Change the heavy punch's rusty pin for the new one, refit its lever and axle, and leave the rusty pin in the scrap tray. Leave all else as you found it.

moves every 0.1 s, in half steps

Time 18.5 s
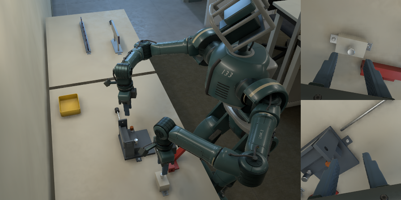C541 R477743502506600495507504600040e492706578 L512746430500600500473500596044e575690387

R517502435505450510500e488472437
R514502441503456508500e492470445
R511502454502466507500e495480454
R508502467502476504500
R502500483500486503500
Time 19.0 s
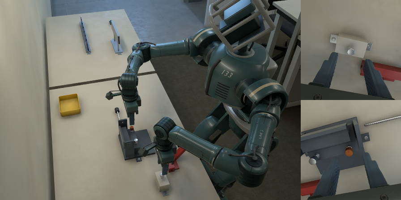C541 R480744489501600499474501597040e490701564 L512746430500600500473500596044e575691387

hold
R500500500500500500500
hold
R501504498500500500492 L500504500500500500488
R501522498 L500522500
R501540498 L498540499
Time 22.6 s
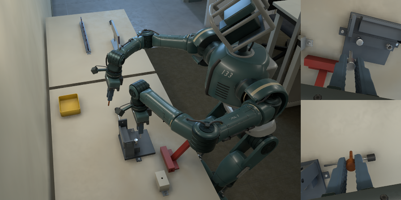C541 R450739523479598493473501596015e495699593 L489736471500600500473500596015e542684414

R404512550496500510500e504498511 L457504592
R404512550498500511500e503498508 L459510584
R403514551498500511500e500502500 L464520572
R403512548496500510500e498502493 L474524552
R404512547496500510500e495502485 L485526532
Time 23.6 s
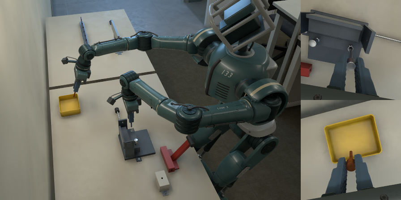C541 R407746545464593489473501596015e493699588 L479741491500600501473499596015e532687436

R493500502
hold
hold
R484514497498500506500 L500506500
R468530494495500515500 L501514498
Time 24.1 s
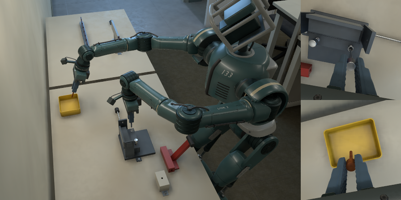C541 R406747545462592488473501596015e493699587 L479741491500600501473499596015e532687436

R455544490494500519500 L501520498
R453546491494500522500 L500520500
R464544493496500517500 L502520501
R480540496496500510500 L502522501
R491536498 L500522500
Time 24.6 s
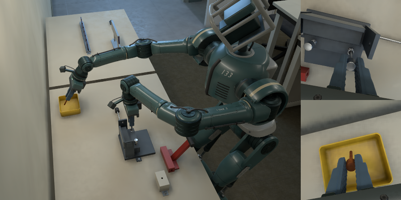C541 R396759543449585485473501596015e493706582 L480748491500600501473499596015e532690436

R502534501 L498522499
R513530503 L500526500
R519526506 L500530500
R520528507 L500530500
R519530506 L500528500
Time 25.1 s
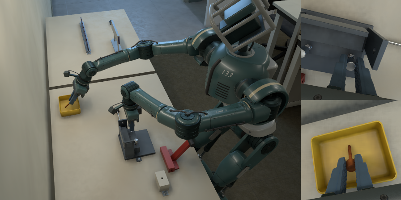C541 R399766544449584484473501596015e495710586 L480754491500600501473499596015e532693436

R510522504 L500518500
R504510501501500498500
hold
hold
R500504500501500498521 L500502500498500499529
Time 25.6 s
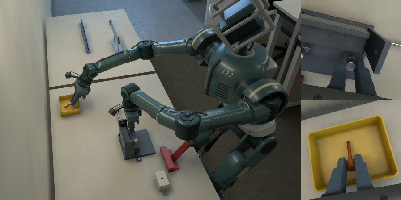C541 R401768544449584485473501596016e495711587 L480756491500600501473499596015e532694436

hold
L500502500500500500500
hold
R500498500 L500498500
hold
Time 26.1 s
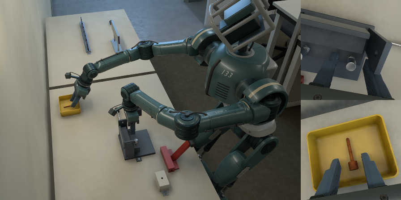C541 R401768544449585485473501596036e495711587 L480756491500600500473500596044e532694436

R502488501 L500488500
R506466502 L500470500
R510440504e502472525 L505448497
R515420505498502499500e502460531 L519434490
R527426502495512493500 L541438477
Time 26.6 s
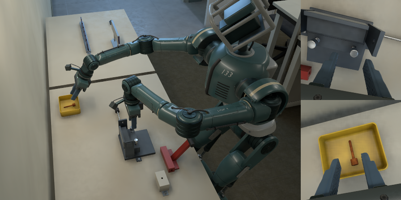C541 R402757545449585485473501596036e495706592 L481747490500600500473500596044e532689434

R547456501492530482500 L565458464
R558486497487542475500 L580476456
R561504497484548473500 L589484452
R561512497485548471500 L590490451
R562514495485548471500 L590500451
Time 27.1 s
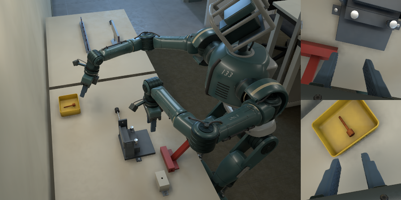C541 R418752544465593491515515598036e497704596 L504739477499600500473500596044e542685415

R562512493485548471500 L590508451
R562512495485548471500 L589516452
R561512494484548473500 L585518454
R562512493485548474500 L578518459
R562510493485548471500e510506516 L567516465
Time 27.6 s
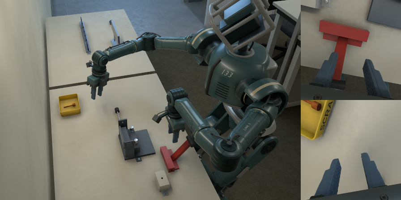C541 R435755542485598489559518578036e499706599 L526743465499600500473499596044e557687398

R562510493485548471500e510502519 L549514474
R560510491485548471500 L530508484
R560510491484546473500
R558510492485546474500 L503500500
R555510492487544475500
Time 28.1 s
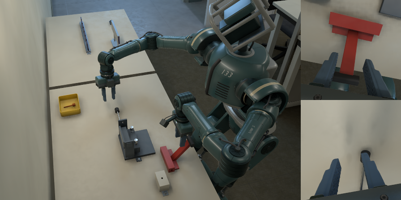C541 R451758540503597478590507544036e502708605 L532744463500600500473500596044e563688394

R545506491489536480500
R534504495490528484500
R520502496494516489500
R510502498
hold
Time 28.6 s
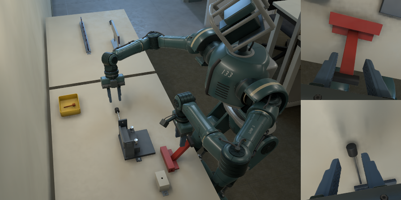C541 R457758539509595471596500527036e505710609 L532744462500600500473500596044e563688394

R500500500500500500500
hold
R501508496 L500514500
R505526488500502500500 L501536498
R506538484 L501556498
R506538487 L503570500
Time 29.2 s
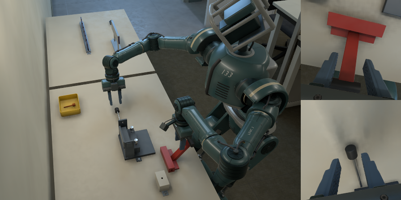C541 R458763537508595471597499526036e505712608 L532751462500600500473500596044e563692394

R505534491 L502568501
R501530496 L502558501
R500528497 L500546500
R500528500 L500538500
R500522500 L500528500
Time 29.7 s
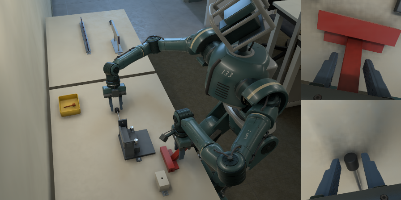C541 R459771536508595471597500526036e506715607 L532765463500600500473500596044e563700395

hold
hold
hold
R500500500500500500464 L500500500500500500460
L500500500500500500460
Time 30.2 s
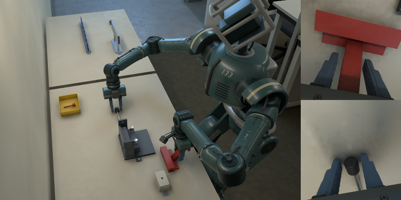C541 R459772536508595471597499526032e506716607 L532767463500600500473500596042e563701395

L500500500500500500460
L500500500500500500467
hold
hold
R500492500 L501490498
R500476500 L500470500
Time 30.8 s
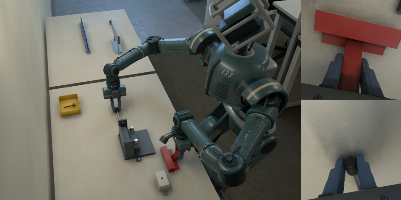C541 R459771536508595471597499526021e506716607 L532766462501600501473500596028e563700394

R500460500 L493446502
R502454501 L485432508500500503500
R500454500 L471424512
R500454500 L453422520e466452521
R500454500496500499500 L438426526
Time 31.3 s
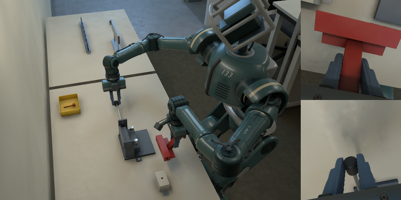C541 R458760536508595471597500526021e505712608 L525748466501600501473499596028e559692397

R498452499494500498500 L430430532
R500458494494498498500 L423438534
R500472487494498498500e494486498 L418448537
R503488487e495494496 L414462539
R501496493e498498499 L411472539
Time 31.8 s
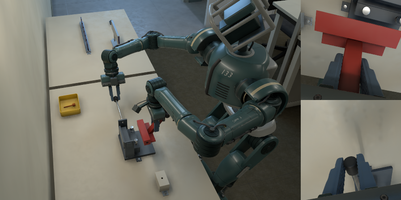C541 R458752534510594467596499527021e504709607 L506736474501600501473500596028e546684410

L412482538
L417486534
L438498526
L463512515
L482518506
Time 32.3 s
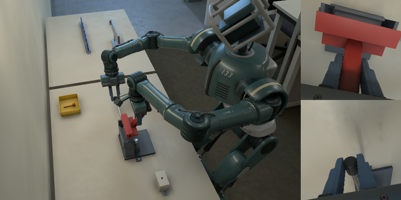C541 R458752534510594467596499527021e504709607 L487736482501600501473500596028e536684425

L494510500
hold
R502498501
L500496500
R503498497 L499496502498500506500
R502498491 L497498500495500515500
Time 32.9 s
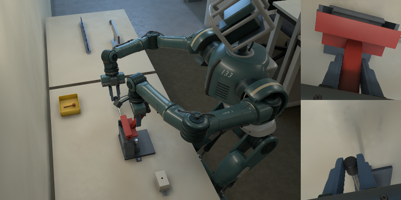C541 R459752534510594467596499527021e504709607 L487737482499600500473500596028e536685425

R502498489 L498500499491500516500
R503500487 L501502496488500508500
R505500488 L501502498490500502500
R504500490 L499504502
R502498491499500502500 L499506504499500502500
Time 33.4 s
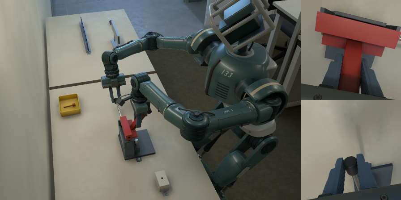C541 R459752531510594467596499527021e503709606 L487739482493600493473505596028e536684426

L499508504
L500510503502500501500
L500518500505500504500
L500524497507500504500
L501526498506500502500
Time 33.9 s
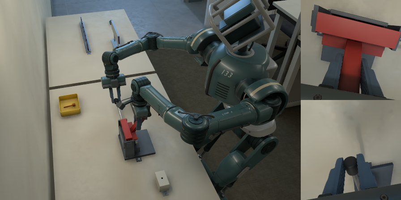C541 R459752530510594466596500527021e503709605 L487744483493600497473501596028e536687424

L501518498
hold
L501502498
hold
hold
L498500499499500502500
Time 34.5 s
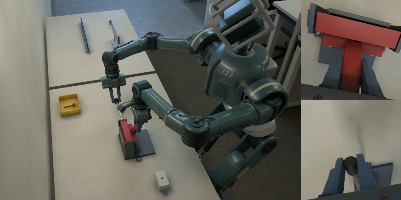C541 R460752530510594466596500527021e503709605 L487747483491600498473499596028e537689423

R501500498 L497500497499500504500
R502500491
R504500483
R507500474 L500498500499500502500
R508498470
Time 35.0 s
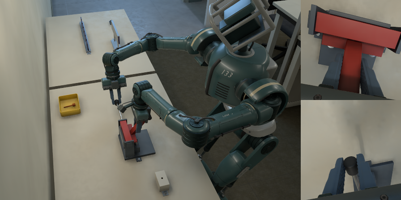C541 R460752527510594466596500527021e502710604 L486747482489599498473499596028e537689423

R509498465
R510500464
R507500477
hold
R500498500
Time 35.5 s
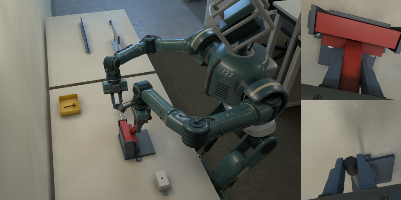C541 R462752520510594466596500527021e500711600 L486747482489599498473499596028e537689423

hold
L499502502500500500518
hold
R500500500 L500502500
hold
R501500496 L498496499
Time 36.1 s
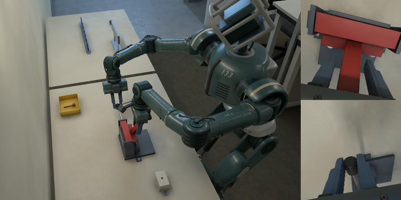C541 R462752520510594466596500527021e500711600 L486747482489599498473499596046e537689423

R506500481 L496478499500500497500
R510500461 L494456495
R515500446 L498436477501500496500
R516500442 L510430458502498494500
R514500444 L529442435502500494500
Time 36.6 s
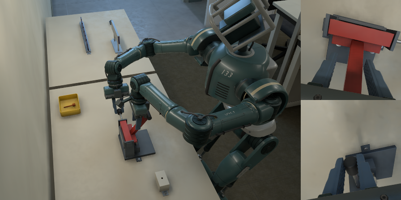C541 R465752510510594466596499527021e497712593 L486735478492600498473500596046e539683421

R515500446 L547462419501500493500
R512500455 L556472408501500493500
R509500465 L556472408502500494500
R508500472 L555474412502500494500
R507500474 L550478421
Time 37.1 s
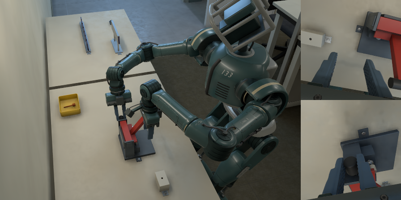C541 R468752499510594466596499527021e495713584 L500726455497600500473499596046e554681402

R504500483 L538482438500500494500
L528486455
R501500496500500500500 L514494478
hold
hold
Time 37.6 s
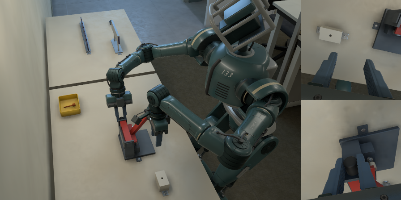C541 R469752497510594467596499527021e495713583 L506723445499600500473500596046e562681395

hold
R500500497499500502540 L498500499500500500540
R500500497499500502540 L498500499500500500540
R499502502500500500540 L500500500500500500540
R499498504500500500540 L500500500500500500540
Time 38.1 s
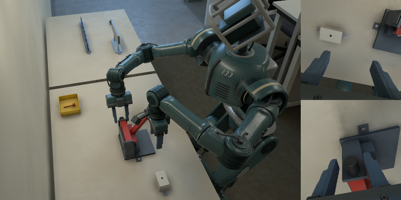C541 R469752497510594467596500527047e495713583 L506723445500600500473500596073e562680396

R498482509500502500540e498486509 L500500500500500500540
R497466513498502499540e497478513 L500500500500500500533
R496456520494500498540
R496452523487498497540
R495452527481498494532
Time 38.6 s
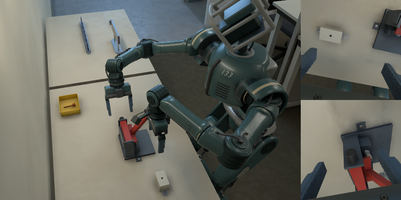C541 R468742502511591461596500527092e495709587 L506723445500600500473500596110e562680396

R494454529475500492500
R494458529472500492500
R493462526474500493500
R496468520478498494500
R498476514485498495500
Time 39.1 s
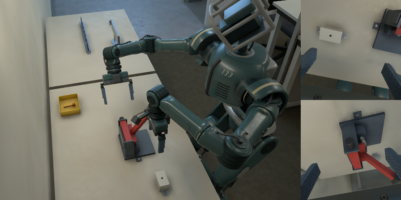C541 R466732508517580442596500527110e499710598 L506723445500600500473500596110e562681396

R498490509493500496500
hold
R500500500
hold
hold
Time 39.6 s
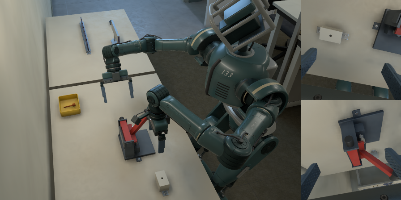C541 R466731509517578440596499527110e500710599 L506723445500600500473500596110e562680396

hold
hold
hold
hold
hold
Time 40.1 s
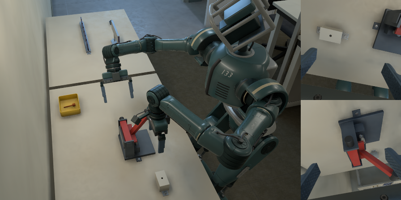C541 R466731509517578440596499527110e500710599 L506723445500600500473500596110e562680396

done
